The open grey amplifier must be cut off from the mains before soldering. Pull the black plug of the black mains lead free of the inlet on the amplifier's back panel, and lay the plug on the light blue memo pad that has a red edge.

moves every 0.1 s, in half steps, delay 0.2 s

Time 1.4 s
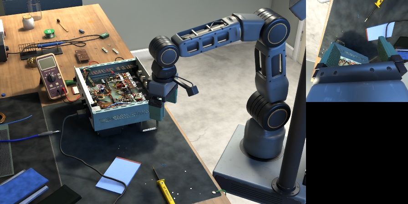C533 R507692529499600500457499410094e587638559

hold
R492500503500498500500
R481500507500496502491
R458500516501490504500
R433502526501482508485
R417502530500476512500
R415502530500472514479
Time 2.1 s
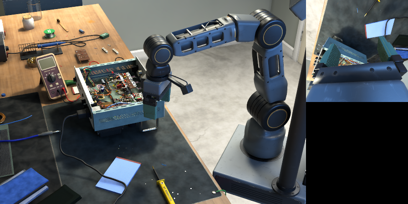C533 R498692532496600500464498407094e581640558

R417504530500470514500
R421504528502470514492
R425504527502470514500
R425504527500470516494
R425506527500470516500
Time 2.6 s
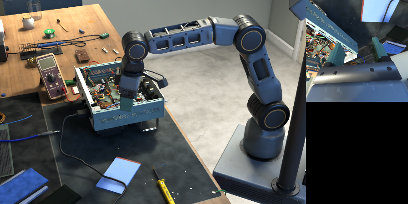C533 R476693540484599498492496400068e567644557

R425508525500470514500
R419510526500470514500
R413512529502470514500
R414514531502474514500
R414518531500478512497
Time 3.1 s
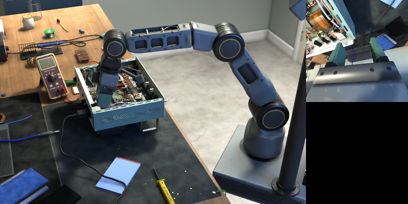C533 R454695548472596492521498402062e552653559

R423520527499486508500
R439522523
R458516516
R473510510
R486506504
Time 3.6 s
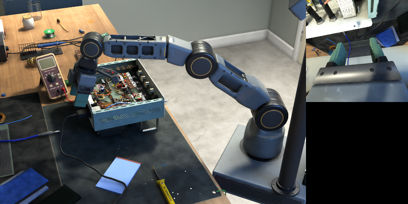C533 R435700555468594489532500405059e534670562

R496502501
hold
hold
R502508498500500500496
R505520495500498500484
R509534495
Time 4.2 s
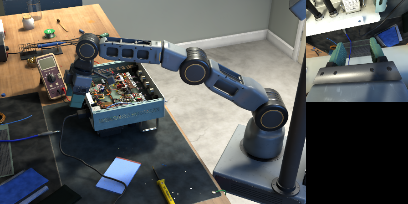C533 R434701555468594489532500405059e533672562

R510544497500498500483
R508544499
R504534501
R504522501
R502514502
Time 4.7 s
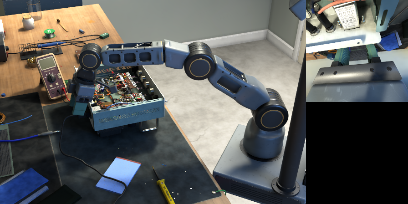C533 R435711555468594489533500406042e536667562

hold
hold
R500500500500500500460
R500500500500500500460
R500500500500500500460
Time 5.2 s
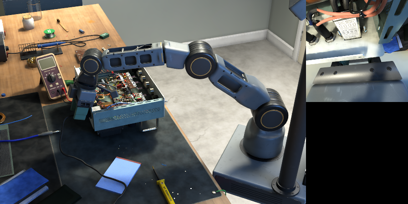C533 R436714555468594489533500406042e536667562

R500500500500500500464
hold
hold
hold
hold
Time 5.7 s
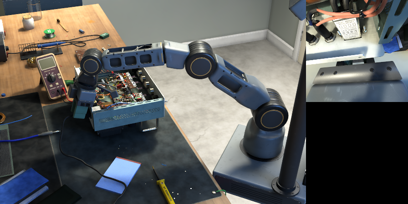C533 R436714555468594489533500406026e536667562

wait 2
R496500499
R492500497
R485500494
R479498493
R472498490
R470498490
R477498491
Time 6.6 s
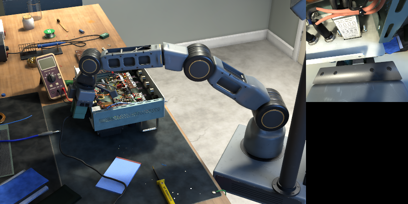C533 R435714554470595489533500406026e533671562

R487498496
R492500497
hold
hold
hold
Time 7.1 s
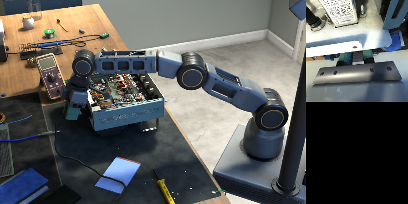C533 R429714552468594489533500406026e529677561

hold
R503496490
R507494477
R512490454
R519486435
R530486425
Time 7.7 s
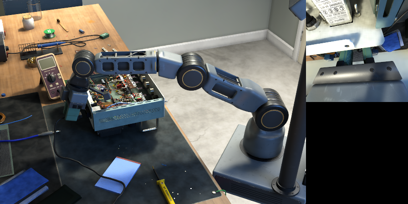C533 R431713549468594489533500406026e531675559

R537492422
R548502426
R557510433
R565518444
R570528453
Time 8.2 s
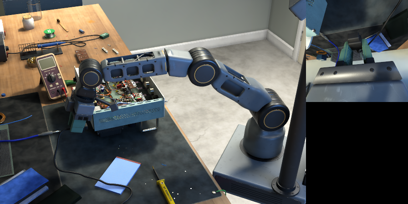C533 R440712528468594489533500406026e541663551

R571538463
R569546472
R560552483
R553552490
R542550494
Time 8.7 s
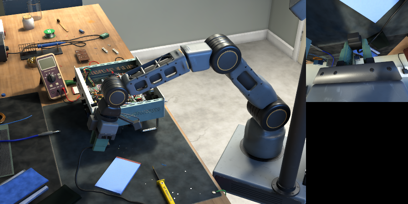C533 R459722517468594488533500406026e554653549

R532548495
R522546499
R514540502
R508532501
R504526499
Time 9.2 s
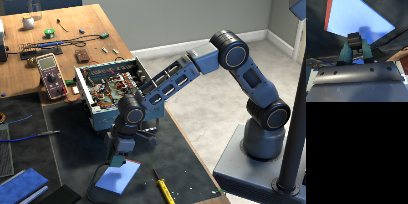C533 R468735516468594488533500406026e555652548

R502518500
R502510502
hold
hold
R500502500
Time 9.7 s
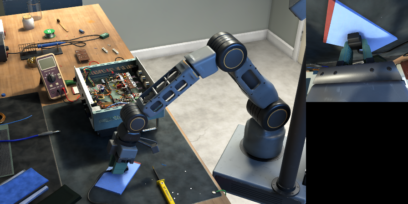C533 R469740516468594488533500406026e554652547

hold
R500502500500500500524
hold
hold
hold
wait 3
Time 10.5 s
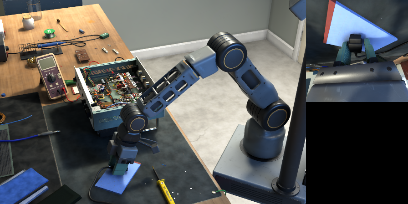C533 R469741516468594488533500406045e554653547

hold
R500498500500500500503
R500492500
R500480500500500500513
R500462500
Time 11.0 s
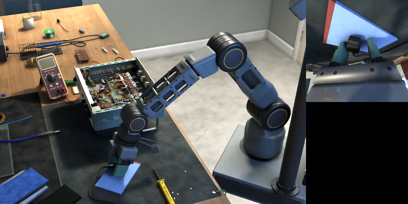C533 R469740516468594488533500406050e555652547

R500444500500500500516
R500430500
R498420500
R500426500
R500438500
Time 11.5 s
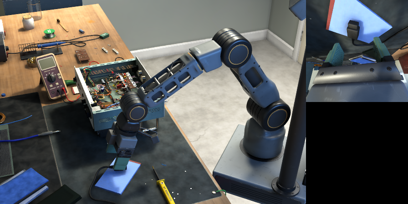C533 R469728516468594488533500406075e559650549

R500458500
R498474500
hold
R500498500
hold
